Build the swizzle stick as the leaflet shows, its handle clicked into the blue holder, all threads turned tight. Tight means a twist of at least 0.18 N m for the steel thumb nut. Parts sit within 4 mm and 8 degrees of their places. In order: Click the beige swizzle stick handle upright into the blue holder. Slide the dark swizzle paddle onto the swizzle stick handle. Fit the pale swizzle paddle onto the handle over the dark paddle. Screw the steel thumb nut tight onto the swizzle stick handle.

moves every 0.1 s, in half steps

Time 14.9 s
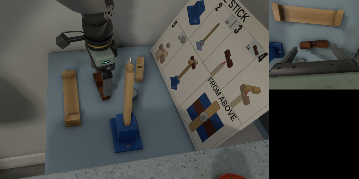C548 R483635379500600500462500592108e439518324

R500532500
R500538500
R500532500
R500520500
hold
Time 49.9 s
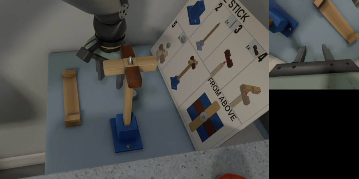C548 R492631372499600499412500548049e444519315

R592516499502470498500
R569520496502480500500
R542528494502490500500
R518520498
R504508499500498498500
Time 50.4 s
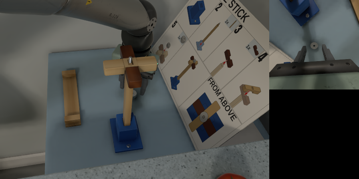C548 R506636372500600500407500536049e452532315

hold
hold
R500512500500500500497
R500526500500500500493
R498532500
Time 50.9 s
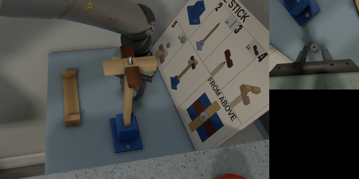C548 R505640372500600500406500535042e452534315

R498528500
R500516500
hold
hold
R498500500500500500460
R500500500500500500460
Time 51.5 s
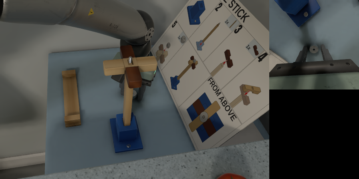C548 R505643372500600500406500535042e453536316

R500500500500500500470
hold
hold
hold
R491474498500498500500e499480486
R479446497500496500500e489454480
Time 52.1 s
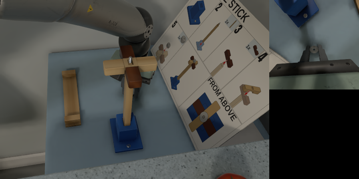C548 R504639371500600500406500534025e453534315

R456434496500490500500
R433436493500484502500
R427432486500480502500
R430426483500476500500
R442420480498474500500
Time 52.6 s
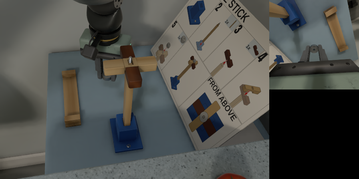C548 R488622369501600501402501519025e443513308

R453414476498472502500
R469408474500468502500
R483406471500466502500
R497406468498466502500
R510406465498466500500
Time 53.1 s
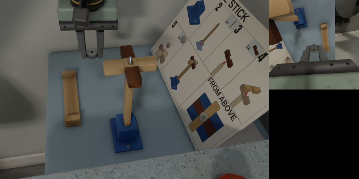C548 R481594360500600500401500486025e433497296

R523408466500466500500
R533412464500466500500
R545422457500468500500
R554434449500472500500
R563460442500482500500
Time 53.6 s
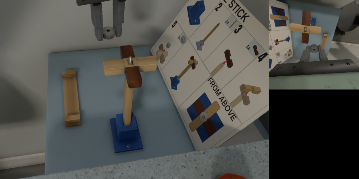C548 R491574350500600500409500459025e430493286

R564486440500490500500
R549510454500494500500
R529524473
R512520491
hold
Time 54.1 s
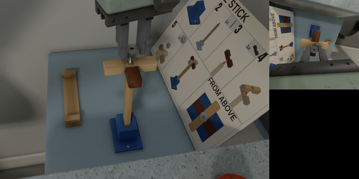C548 R502576339500600500411500454025e435496282

hold
hold
hold
R498504500e505504495
R498510500
R500512498
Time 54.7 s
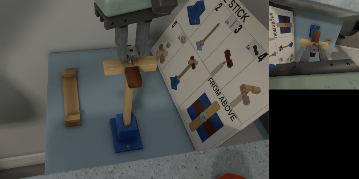C548 R502577339500600500411500454025e435497282

R500510500
R500510500
R500512500
hold
hold
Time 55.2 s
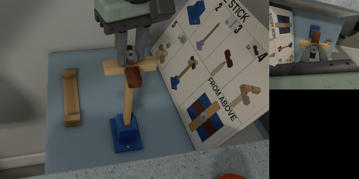C548 R502579339500600500411500454025e436497282

R500502500500544500500
R500502500500586500500
R500502500500600500500
R500502500500602500500
R500502500500600500500
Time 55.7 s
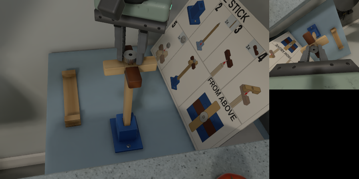C548 R502579339500600500406500533025e432495287

R500502500500600502500
R500502500500600502500
R500502500500600500500
R500502500500602500500
R500502500500602500500e493496516
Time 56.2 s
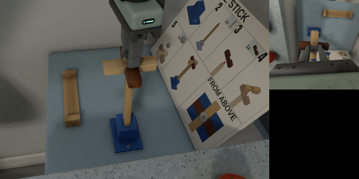C548 R502579339500600500474500597025e429493293

R500502500500600500500
R500502500500600500500
R500502500500600500500
R500502500500600500500
R500502502500602500500
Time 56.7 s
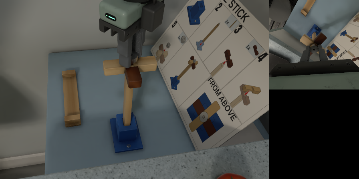C548 R502579339500600500565500576025e426492298

R500502502500602500500
R500502500500600500500
R500502500500600500500
R500502502500600500500
R500502502500600500500
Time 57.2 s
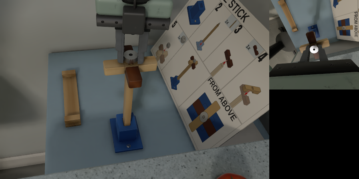C548 R502579339500600500600500499025e424492304

R500502502500600500500
R500502502500594500517
R500502502500558500500
R500502500500520500500
hold
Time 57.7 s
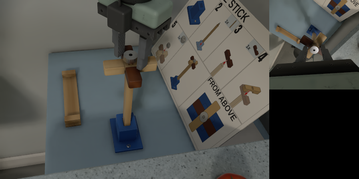C548 R502580339500600500579500439042e422492308

R500500500500492500500
R500498500500452500500e506498482
R500498500500412500500
R502498500500394500500
R500500502500392500500
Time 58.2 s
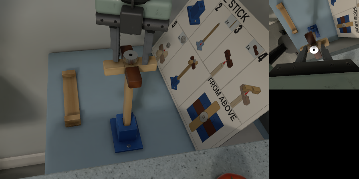C548 R502579339500600500600500501042e424492304

R500500500500392500500
R500500500500392500500
R500500500500392500500
R500500500500392502500
R500500500500392502500
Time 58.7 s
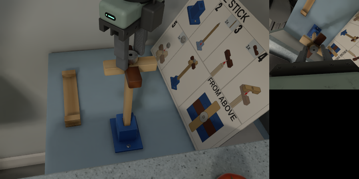C548 R502579339500600500550500587042e426492298

R500500500500392500500
R500500500500392500500
R500500500500392500500
R500500500500392500500e516506472
R498500500500392500500
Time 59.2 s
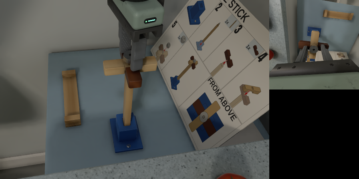C548 R502579339500600500451500587042e430493292

R500500498500392500500
R500500500500392500500
R500500500500392500500
R500500500500392500500
R500500500500392500500
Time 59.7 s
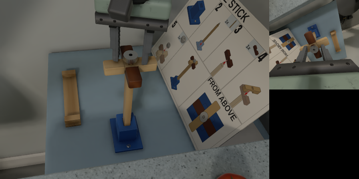C548 R502579339500600500401500512042e433495286

R500500500500392500500
R500500500500392500500
R500500500500392500500e520516473
R500498500500392500500
R502500500500392500500
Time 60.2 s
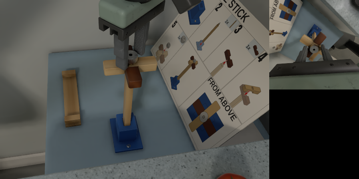C548 R502579339500600500440500420042e438499279

R500500500500392500500
R500500500500392500500
R500500500500392500500
R500500500500400500500
R500500500500438500500e512516483
